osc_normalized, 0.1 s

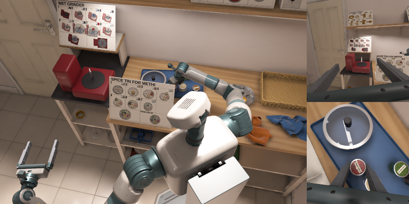R 708 -268 48, 32 8 -95, 24 -97 0, 51. L 451 580 403, 87 -48 -7, -47 -87 12, 128. Base. Camera -349 321 1526, 55 -22 -81, -45 -89 -6

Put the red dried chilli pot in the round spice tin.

[-0.035, -0.042, 0.114, -0.001, 0.001, -0.042, 0.37, 0.000, 0.000, 0.000, 0.000, 0.000, 0.000, -1.00, 0.000, 0.000, 0.000]
